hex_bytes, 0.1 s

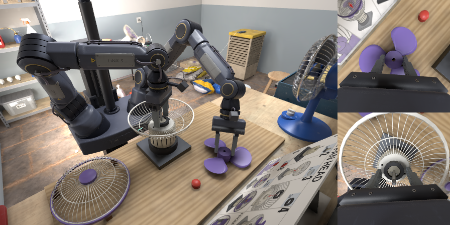R -42 396 548, 0 100 0, -38 0 -92, 66. L 186 510 490, -12 90 -42, -96 0 26, 47. Base. Camera 565, -2 56 83, 100 4 0

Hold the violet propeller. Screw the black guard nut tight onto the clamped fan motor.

8028068078027FC68A8B7800800800800800800A96800800800
